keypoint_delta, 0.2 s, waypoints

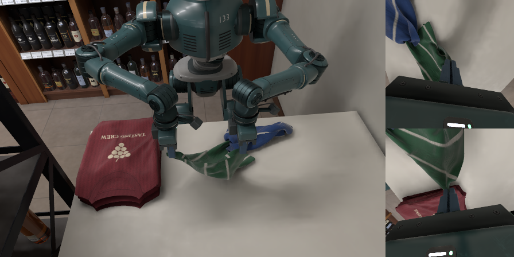R -105 687 537, 0 100 -6, 4 -6 -100, 3. L 110 690 544, 0 100 -7, 4 -7 -100, 2. Base. Camera 1678, -4 73 68, 100 6 0

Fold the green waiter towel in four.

R507472516498500493498500502 L507472516502500501502500492 B500500500
